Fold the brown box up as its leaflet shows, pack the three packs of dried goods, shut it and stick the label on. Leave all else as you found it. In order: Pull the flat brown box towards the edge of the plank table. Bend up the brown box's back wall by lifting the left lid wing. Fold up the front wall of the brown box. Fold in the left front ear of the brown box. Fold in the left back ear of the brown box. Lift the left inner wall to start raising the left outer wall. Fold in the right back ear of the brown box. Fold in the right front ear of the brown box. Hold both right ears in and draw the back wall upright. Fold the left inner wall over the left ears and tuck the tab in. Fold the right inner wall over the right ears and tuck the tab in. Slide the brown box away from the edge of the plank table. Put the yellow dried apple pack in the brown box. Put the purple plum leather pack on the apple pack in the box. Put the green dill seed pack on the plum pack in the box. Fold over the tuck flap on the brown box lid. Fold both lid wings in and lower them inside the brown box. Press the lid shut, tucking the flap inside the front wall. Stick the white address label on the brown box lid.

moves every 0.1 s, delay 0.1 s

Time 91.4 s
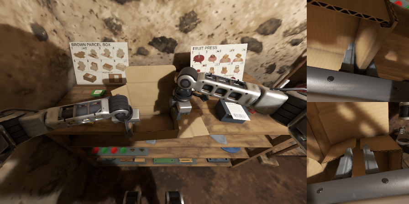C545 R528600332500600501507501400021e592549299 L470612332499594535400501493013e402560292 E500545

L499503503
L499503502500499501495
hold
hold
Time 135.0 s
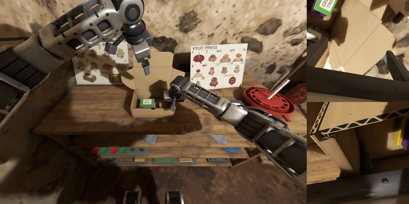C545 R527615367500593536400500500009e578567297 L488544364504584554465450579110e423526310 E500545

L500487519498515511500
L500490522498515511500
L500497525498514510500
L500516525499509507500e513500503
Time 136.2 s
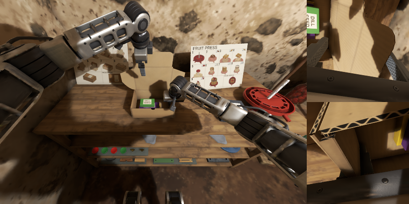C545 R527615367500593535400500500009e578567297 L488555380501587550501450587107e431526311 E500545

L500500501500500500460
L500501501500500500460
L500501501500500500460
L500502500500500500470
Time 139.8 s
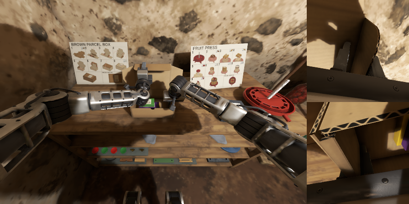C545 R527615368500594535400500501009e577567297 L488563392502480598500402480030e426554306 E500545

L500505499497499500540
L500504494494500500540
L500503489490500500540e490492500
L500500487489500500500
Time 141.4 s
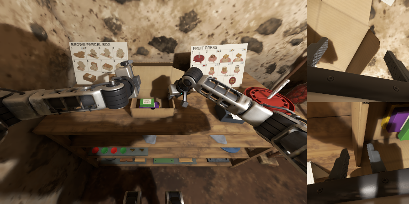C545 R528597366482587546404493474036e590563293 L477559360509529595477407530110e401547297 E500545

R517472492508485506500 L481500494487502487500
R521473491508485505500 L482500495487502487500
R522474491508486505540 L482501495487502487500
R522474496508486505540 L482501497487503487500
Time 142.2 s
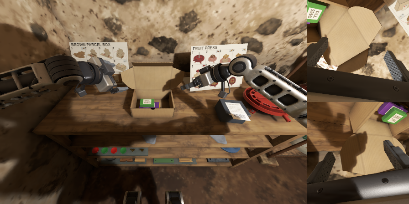C545 R544573363447569549427492432109e612554278 L462560357534556576450442565110e382539279 E500545

R515478520508486505500 L487504512487502486500
R508487512506491503500 L487504514487503486500
R502496504 L487504514487503487500
R500499500500500500500 L488503514487502487500
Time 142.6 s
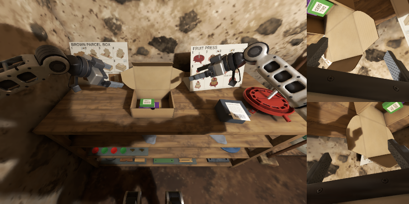C545 R550564370433560545442496419110e610553281 L455561363548561562443467576110e380538276 E500545

L489503514487502487500
R500501500 L489503514487503486500
L489503513488503487500
L493501508493501492500
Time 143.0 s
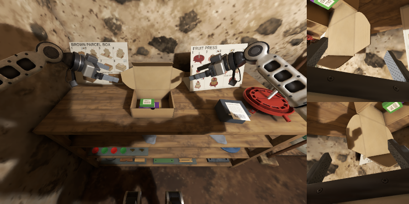C545 R550563370433559545442496419110e610553281 L450563369563561548443495582110e382540279 E500545

hold
L500500500
hold
hold
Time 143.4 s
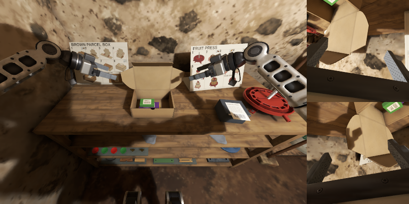C545 R550564370433559545442496419110e610553281 L448563371568559543443504582110e384541281 E500545

hold
L501501499
R500499499
L500501499
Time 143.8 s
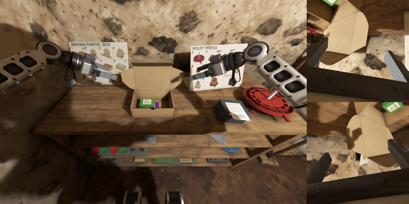C545 R550564370433560545442496419110e610553281 L448563371568560543443504582110e384541281 E500545

hold
hold
hold
R489508511496500497500 L508508512495501503500
R477516521492500495500 L518517523491501505500
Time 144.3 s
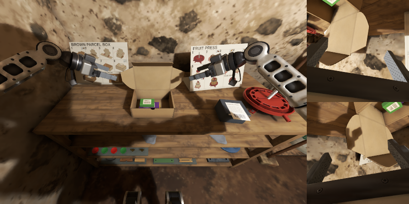C545 R550563370433560545442496419110e610553281 L448563371568560543443504582110e384541281 E500545

R472523523492500496500 L525523523492501505500e529499532
R473525517495500496500 L526525516495500504500e524501523
R475522510497500496500 L525521510498500503500
R476519507 L523519506499500502500
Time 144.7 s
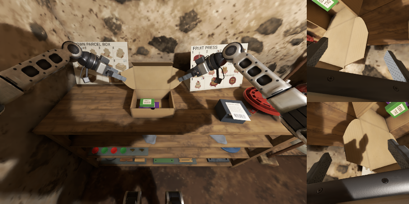C545 R539572378437568538442491419110e598553292 L458572380564569535444510582110e395541293 E500545

R478517504499500498500 L520517502499500502500
R481514501499500498500 L518513500499500502500
R489507500 L511507500
hold
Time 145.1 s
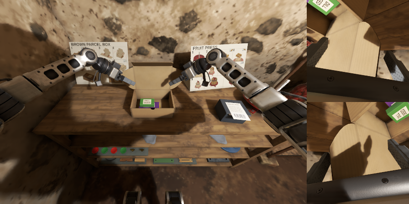C545 R529580381440571536441491419110e591555296 L467580381562571534444509582110e401544298 E500545

hold
R500499500500500500460 L500500500500500500460
R500500500500500500460 L500500500500500500460
R500500500500500500460 L500500500500500500460
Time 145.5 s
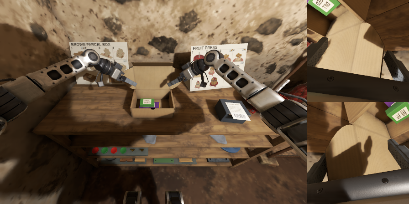C545 R529580381440571536441491420101e591556296 L468580381561571534444509582104e402544298 E500545

R500500499500500500460 L500500500500500500460
R499500500500500500460 L499500500500500500460
R499500500500500500466 L500500500500500500465
hold
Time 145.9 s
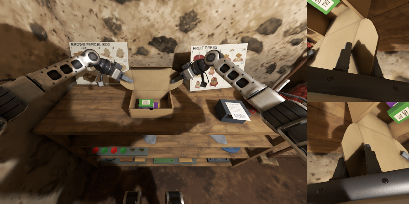C545 R529580381440571536441491420025e591556296 L468580381561571534444509582024e402544298 E500545

hold
hold
hold
R503501500499509501500 L498501499499491499500
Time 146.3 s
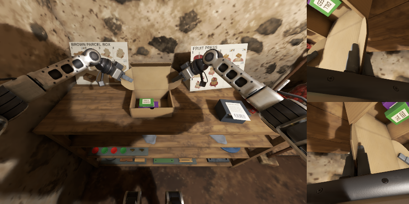C545 R528580380440572536442493419002e590555297 L469580381560572534444507583003e403543298 E500545

R502501499499517500500 L499501498499483500500
R502501498499519500500 L500501497499481500500
R501501499499519500500 L500501498499481500500
R501501499500520499500e505498497 L500501498499481501500e496491499
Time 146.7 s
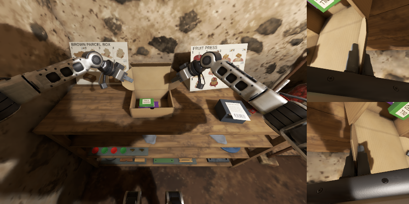C545 R527580380449573546429494430002e593556295 L469580381552573545430506571002e399542297 E500545

R501501499500520499500 L501502498499482501500
R501501499500519499500 L501502498499482501500
R501501499500519499500 L502502498499482501500
R501501499500519499500 L502502497500482501500
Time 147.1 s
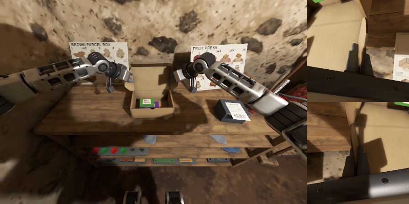C545 R526580379465573558412496452002e593556295 L470580380536573558413504549002e399539297 E500545

R501501499501519499500 L502502497500482501500
R500502499502519499500 L502502497501482501500
R500502499503519499500 L503503497502482501500
R500502498504519499500 L503503497503482501500e515503509
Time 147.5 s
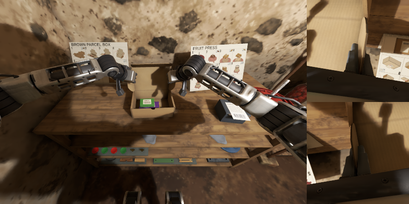C545 R525580378484572567403498478002e588558297 L471580379518572567403502524002e403540299 E500545

R500502497505518499500 L503503496504483501500
R500503495508516500500 L502505495507486500500
R500504493512512500500 L501506493511488500500
R501505492514508500500e501511493 L501507492514492499500
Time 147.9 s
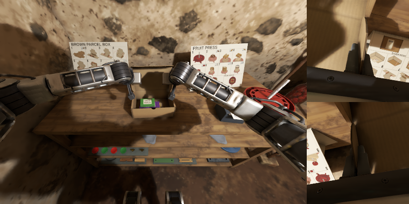C545 R524580376502565576400499504002e582562298 L472580377500565576400500499002e408542302 E500545

R501505492515505499500 L500509491515495499500
R501506492516503499500 L499510491515498499500
R501507492516501499500 L498511492515499500500e498515494
R501507492516501498500 L498512492515499499500e499515494
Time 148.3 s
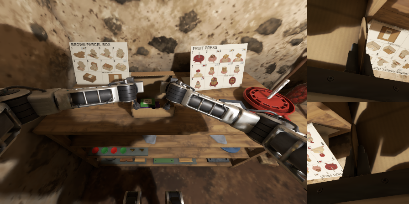C545 R524582372508544589401496511002e584568293 L473581373494544590400502492002e408549301 E500545

R500508493516501498500 L498513492516499499500e500518493
R500509493516501499500 L498514493516499500500
R501509494516501499500 L498514493515499500500
R501509495515501498500 L498515494515500499500
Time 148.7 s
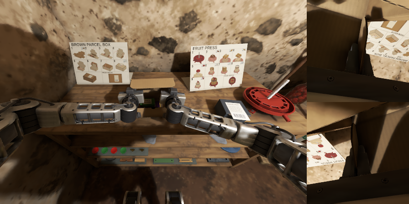C545 R524585369509518598401493510002e586574287 L473584369494517598400505493002e409556298 E500545

R500509495514501498500 L498515495514500499500
R500506497508501499500 L498512497507499500500
L498509499500499500500
hold
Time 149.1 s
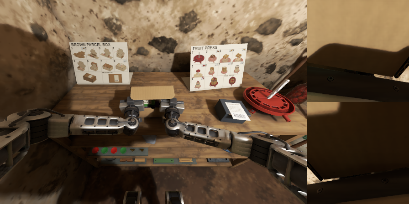C545 R524589366508495600401492508002e584579283 L473587367494495600400507494002e411563296 E500545

L498507500498500500500
hold
L499507500
L500501501500500500500
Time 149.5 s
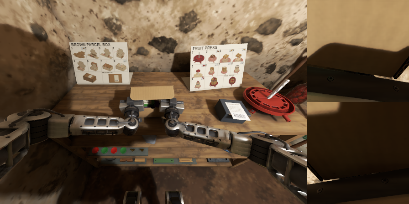C545 R524588366508495600401492508002e584579283 L473587367494495600400507494002e411563296 E500545

hold
hold
R500501501
L500500500500500500500
hold
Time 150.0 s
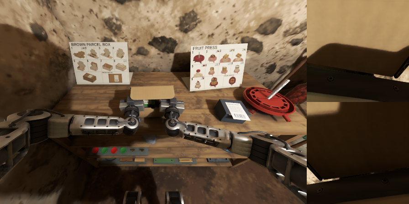C545 R524588366508496600401492508002e584579283 L473587367494495600400507494002e411563295 E500545

hold
hold
L500501500501500500532
hold
L500500500
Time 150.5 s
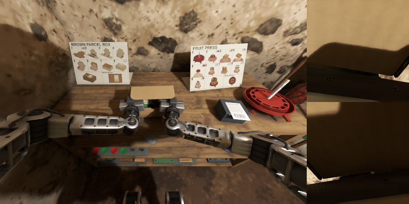C545 R524589366508497600401492508002e585579283 L473587367494496600400506494029e411563295 E500545

hold
hold
L500503488498500499500
L501507468
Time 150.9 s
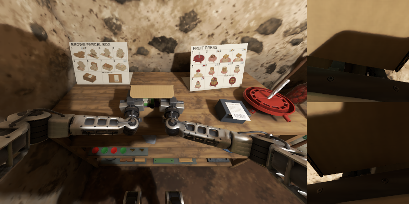C545 R524589366509498600401493509002e584579283 L473587366494495600400507494034e411563295 E500545

L502507456e496510491
L503504454e498509492
L497500467498503503500
L487496485493508506500
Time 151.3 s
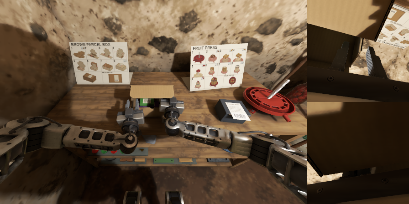C545 R524589366509498600401492508002e584579283 L474590348495498600400507495034e409567292 E500545

L480493497491511508500
L479494499490513508500
L480494498490513508500
L481493498490512508500
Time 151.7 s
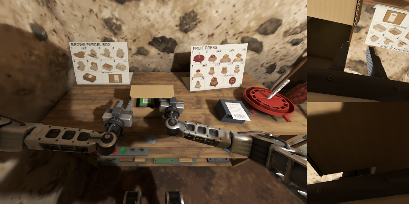C545 R524589366509498600401492509002e584579283 L465587346512512599401495512034e394557286 E500545

L484492499490512508500e472465479
L488490500490513508500e477466479
L493487501490513509500e482469481
L497485503490512509500e487471486
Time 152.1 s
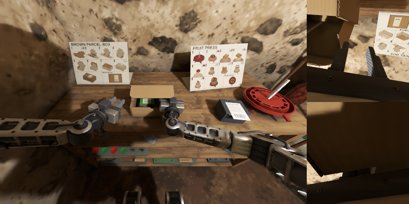C545 R524589366509498600401493509002e584579283 L459583345527529592406486532034e381542276 E500545

L502483504490512508500e493473492
Re499500500 L505481504490513508500e497471496
L505480504489513508500
L506480504489512508500
